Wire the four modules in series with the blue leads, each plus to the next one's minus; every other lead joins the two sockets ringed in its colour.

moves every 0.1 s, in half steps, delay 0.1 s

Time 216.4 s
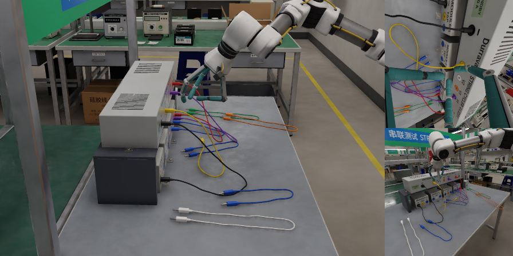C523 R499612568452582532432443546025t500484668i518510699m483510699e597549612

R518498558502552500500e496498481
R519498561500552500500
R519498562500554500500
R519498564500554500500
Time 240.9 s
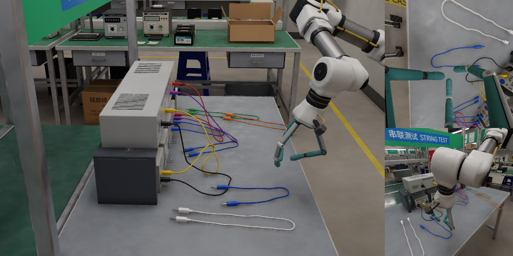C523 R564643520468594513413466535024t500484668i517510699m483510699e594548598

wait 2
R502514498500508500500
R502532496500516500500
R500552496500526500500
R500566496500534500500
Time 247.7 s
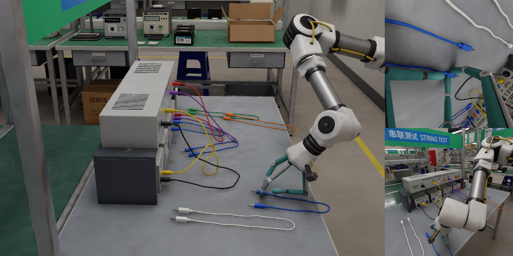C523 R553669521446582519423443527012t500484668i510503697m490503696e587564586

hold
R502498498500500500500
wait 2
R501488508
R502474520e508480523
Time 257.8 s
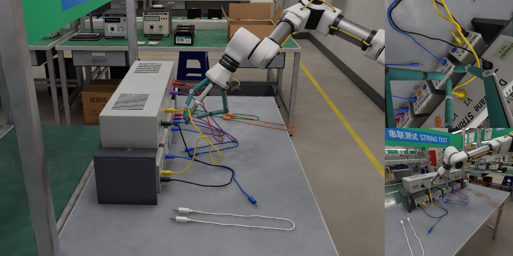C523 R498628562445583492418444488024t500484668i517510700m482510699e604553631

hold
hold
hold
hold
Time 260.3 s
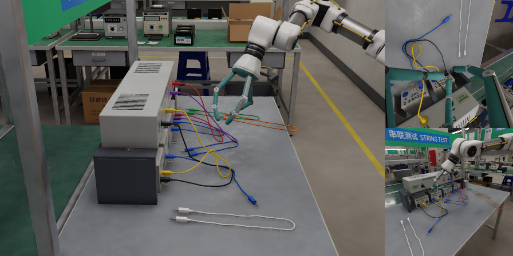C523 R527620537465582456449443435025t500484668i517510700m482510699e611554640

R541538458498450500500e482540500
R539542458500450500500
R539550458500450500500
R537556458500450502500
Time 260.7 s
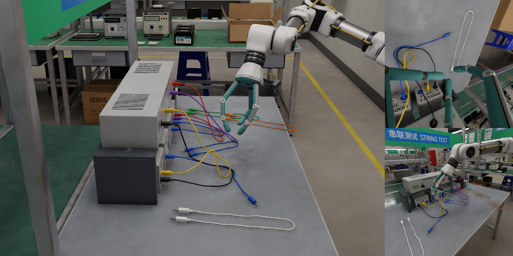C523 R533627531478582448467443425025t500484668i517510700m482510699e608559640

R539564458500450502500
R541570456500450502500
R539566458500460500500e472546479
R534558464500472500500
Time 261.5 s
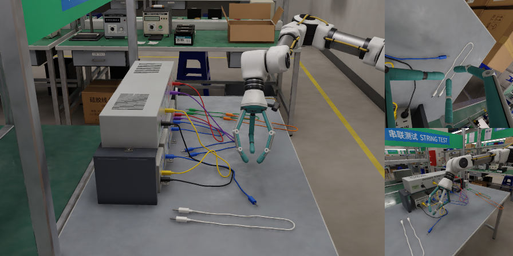C523 R543642521496582443494443418025t500484668i517510700m482510699e601570635

hold
R502498498
R502502496
R501518488
R500544478500498500500
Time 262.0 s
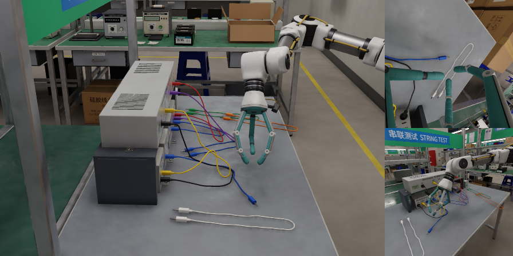C523 R543643521496582443494443418025t500484668i517510700m482510699e601570635

R498580466e475542473
R496608459500496500500e470554464
R498614464e472554465
R499604474
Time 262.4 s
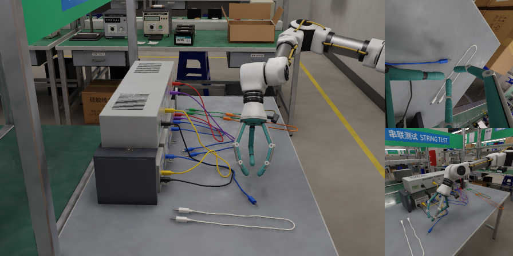C523 R543657515497582443495443418025t500484668i517510700m482510699e597577630

R502580484
R503560492
R502534496
hold
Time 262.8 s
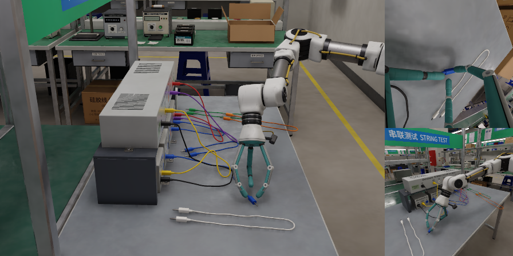C523 R543668514497582443495442418025t500484668i517510700m482510699e595582628

hold
hold
hold
Ri494497501m506497501
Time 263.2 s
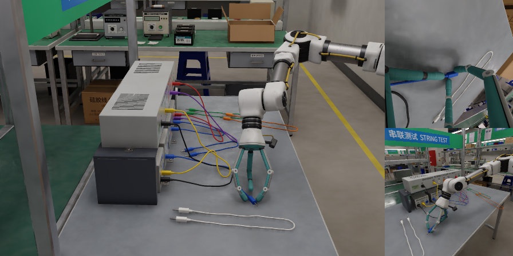C523 R543669514497582443495442418025t500484668i517510700m482510699e595583628

Ri488493496m512494496
Ri488493496m512493496
Ri489492496m512493496
Ri488493495m512495495
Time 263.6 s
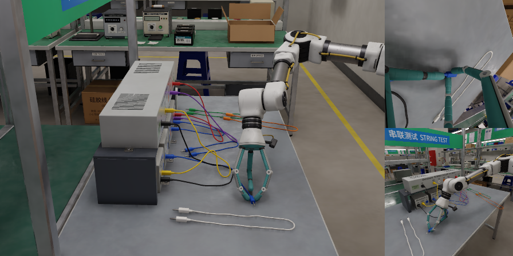C523 R543669514497582442495442418013t500484668i511505698m490504698e595583628

Ri488494495m513497495
Ri488496495m512498495
Rm511500497
Rm510500497
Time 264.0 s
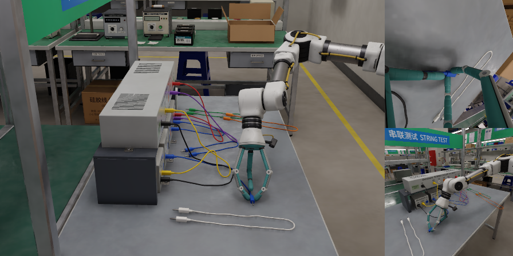C523 R543669514497582442495442418012t500484668i511504698m491502696e595583628

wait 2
R502486502
R501470506500504500500
R499450510500514500500
R500438514500526500500e518452522
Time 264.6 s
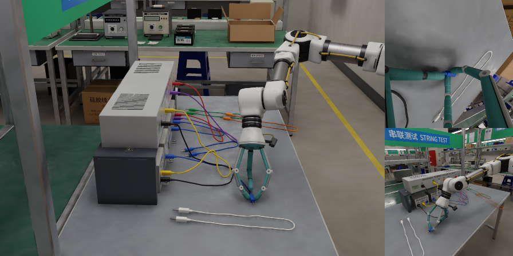C523 R542667514496582442494442418012t500484668i511504698m491502696e596581630

R500430518500538500500
R498432522500546500500
R495434528500552500500
R493440529500554500500
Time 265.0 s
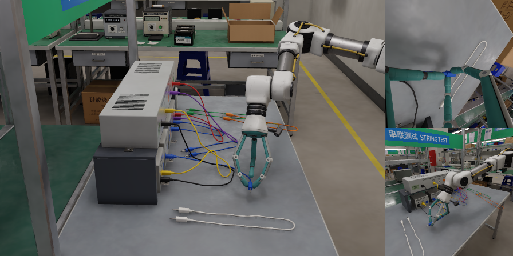C523 R541656518483582445476443422012t500484668i511504698m491502696e600572634

R490448533500554500500
R488452533500554500500
R486458535500556500500e518484520
R486460535500556500500e516484518
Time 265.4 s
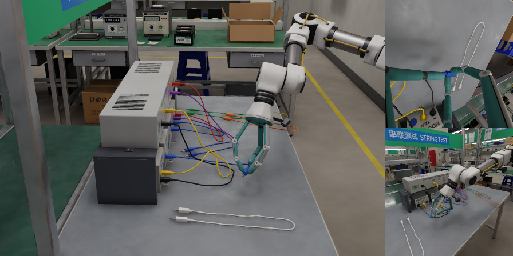C523 R538648524468582452454443432012t500484668i511504698m491502696e603567638

R486462535500556502500e511484509
R486464535500554502500
R484464536500556500500
R482464536500556500500
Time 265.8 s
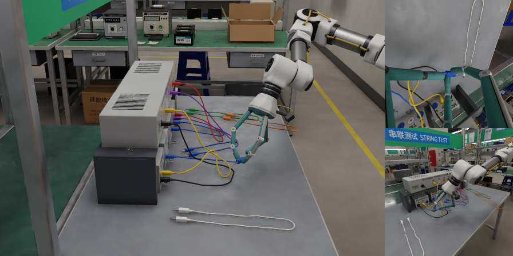C523 R534643531456582464437443448012t500484668i511504698m491502696e605565639

R482462536500556500500
R480462534500554500500
R478464534500554500500
R472464533500554502500e491478475
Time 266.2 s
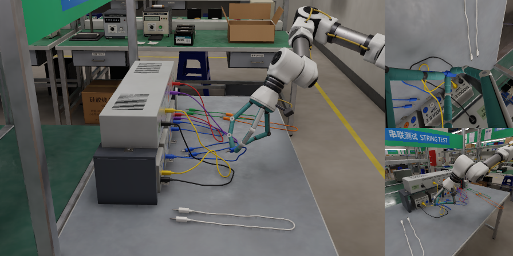C523 R531638537448582476425443466012t500484668i511504698m491502696e604562637

R462468532500556502500e487476468
R450470533502554502500
R433480527502552500500
R411486524502546500500
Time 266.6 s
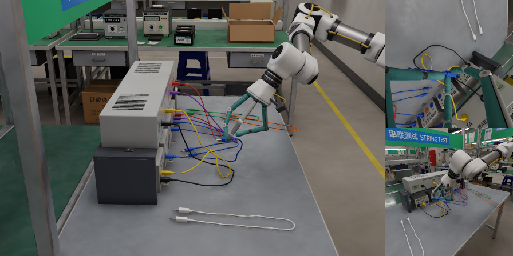C523 R524634544443582492419442489012t500484668i511504698m491502696e602559631

R387494522500532500500e466510444
R371504522e466522448
R367526523e467534454
R377554521e465550456
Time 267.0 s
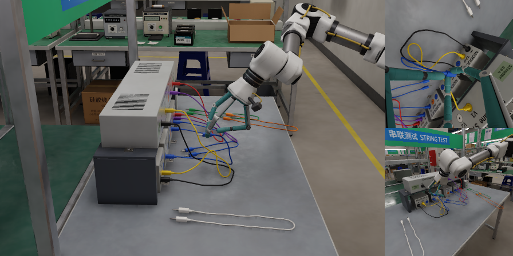C523 R507633548443582502418443502012t500484668i511504698m491502696e596561622

R412590512e468566466
R447618502e471576475
R477618489e474574477
R490604479e479564475
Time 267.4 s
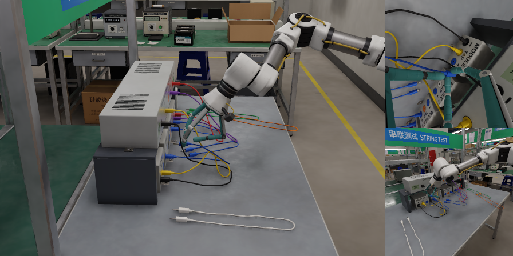C523 R493647550443582502418443503012t500484668i511504698m491502696e592570617

R496576477
R500554482
R501532490
hold
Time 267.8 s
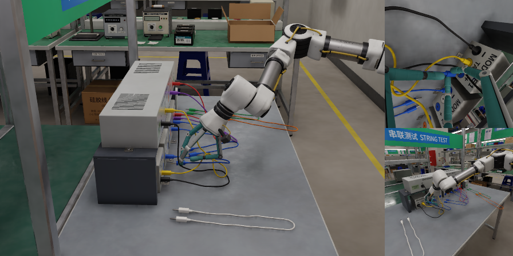C523 R492659547443582502418443503012t500484668i511504698m491502696e590577615

hold
hold
hold
R523498496
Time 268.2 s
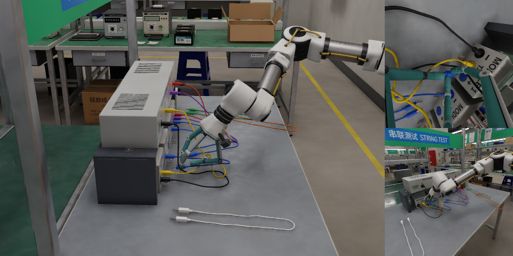C523 R492661547442582502418442503012t500484668i511504698m491502696e590577615

R547494495
R581490493500502502500e514488534
R606484490e518482540
R615478475502504504500e515476528
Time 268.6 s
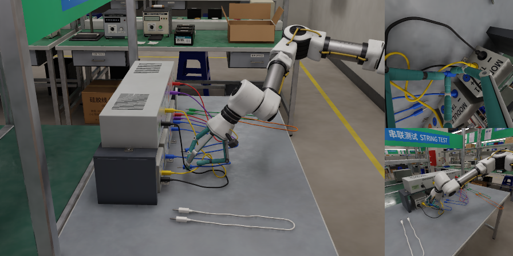C523 R501660546442581502419442503012t500484668i511504698m491502696e592576619

R605472457502504504500
R555468438502506504500
R496468429500506504500
R438478445
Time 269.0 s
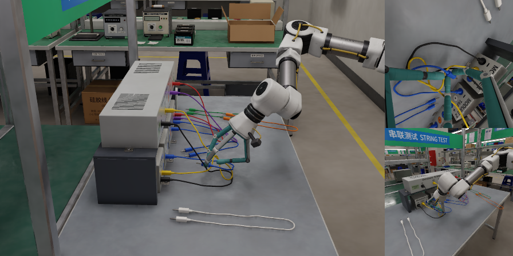C523 R512656539440580504420440505013t500484668i510508698m491501696e591573617

R401488471500504504500e477512437
R385498503500504504500e483518454
R390506530501504506500e489524473
R420518550e496526500
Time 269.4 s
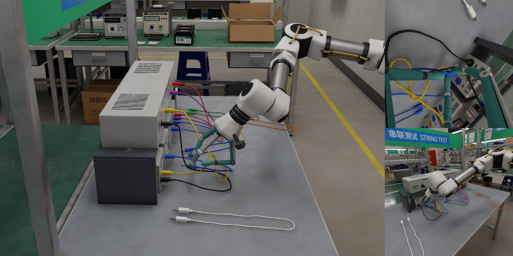C523 R496655537439579506421439507012t500484668i511505698m491501696e588575608

R457526562
R484530557
R497530542
R502524522
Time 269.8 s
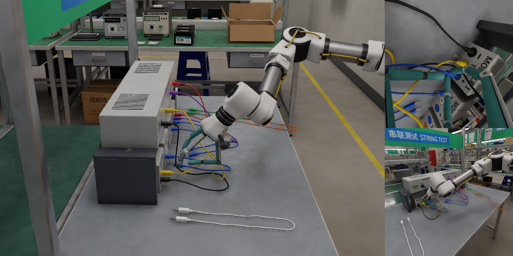C523 R490660546438578506422437507012t500484668i511505698m491501696e589578612

hold
hold
hold
hold
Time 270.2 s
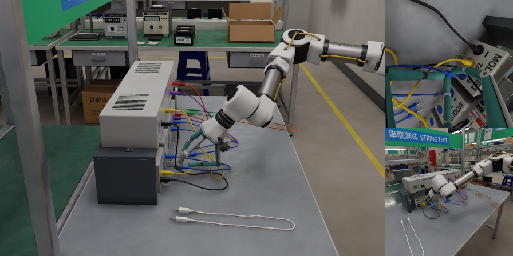C523 R490662547438578506422437507012t500484668i511505698m491501696e589579613

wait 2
R498498500500494500500
R494496501500488500500
R490496503500484502500
R488496503500482502500
R488498503500480502500
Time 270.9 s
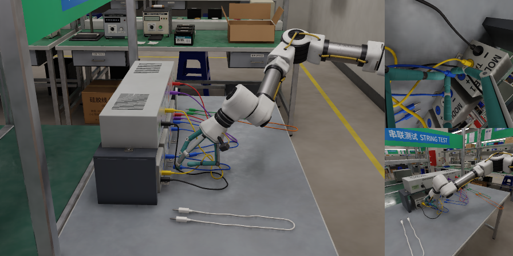C523 R489661547437578502422437502012t500484668i511505698m491501696e590580615

R490498503500480502500
R490498503
R488498503500492500500e500498498
R484498500
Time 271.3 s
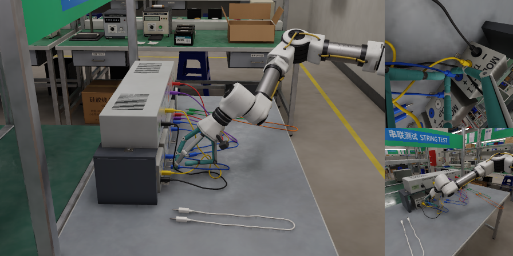C523 R487661548437577496423437496012t500484668i511505698m491501696e591580618

R484496498
R488498499
hold
hold
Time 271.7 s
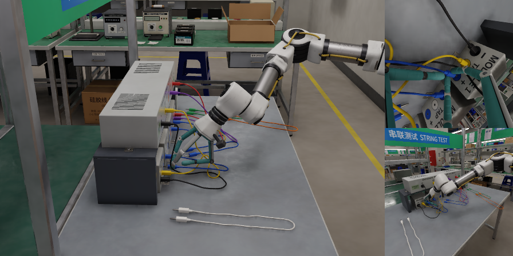C523 R485661548437578496423437495012t500484668i511505698m491500696e590579616

hold
hold
Ri475488488m526491487
hold
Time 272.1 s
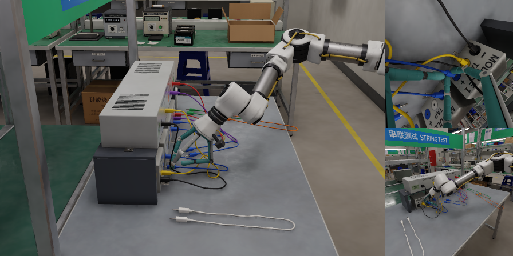C523 R484661548437578496423437495011t500484668i511503697m492499695e590579616

Rm525493488
Ri473493489m522499491
Ri474494490m521504493
Ri486487493m507513501
